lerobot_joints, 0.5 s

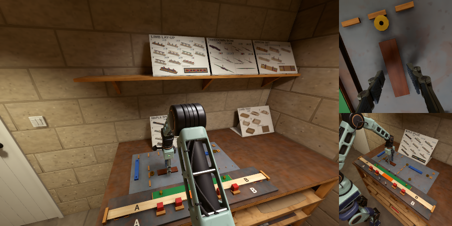R joints 1 40 0 94 -1 45 90, 564 -6 44, 0 -1 -100, 100 0 0, 54. Torso joints 418. Base. Camera 10 114 691, 90 -21 -39, -23 -97 0
{"j1.pos": 0.5, "j2.pos": 40.4, "j3.pos": 0.2, "j4.pos": 94.1, "j5.pos": -0.6, "j6.pos": 45.3, "j7.pos": 90.1, "grip.pos": 39, "t1.pos": 418.0, "forward.pos": 0.0, "left.pos": 0.0, "turn_left.pos": 0.0}

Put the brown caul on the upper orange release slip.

{"j1.pos": 0.4, "j2.pos": 41.6, "j3.pos": 0.0, "j4.pos": 94.3, "j5.pos": -0.6, "j6.pos": 43.7, "j7.pos": 90.0, "grip.pos": 19, "t1.pos": 418.0, "forward.pos": -0.1, "left.pos": 0.1, "turn_left.pos": 0.0}
